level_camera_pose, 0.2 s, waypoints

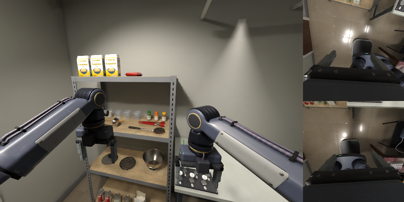R 147 336 283, 0 100 0, 99 0 -11, 110. L -197 287 333, 0 100 0, 99 0 -11, 110. Base. Head 6 12. Camera 1533, 0 21 98, 100 0 0
R537584321500600500599500489110 L451572333500600500599500489110 B500500500 E500500

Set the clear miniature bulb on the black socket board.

B549484543
